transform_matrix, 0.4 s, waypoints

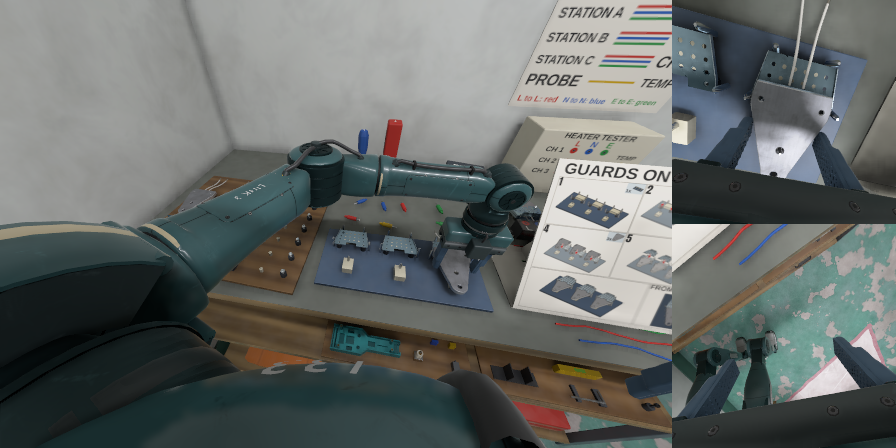R 346 -320 109, 0 0 -100, 0 -100 0, 110. L 501 -43 39, 2 1 -100, 34 -94 0, 70. Base. Head 29 43. Camera 102 41 451, 64 36 -68, 49 -87 0
right matrix: 1.000 -0.001 0.001 0.346 -0.001 -1.000 0.000 -0.320 0.001 0.000 -1.000 0.109; gripper: 0.110
left matrix: 0.941 0.337 0.022 0.501 0.337 -0.941 0.009 -0.043 0.024 -0.001 -1.000 0.039; gripper: 0.070
base: 0.000 0.000 0.000
head: 0.513 0.751

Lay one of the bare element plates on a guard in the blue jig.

left gripper: 0.085
base: 0.000 0.000 -0.001
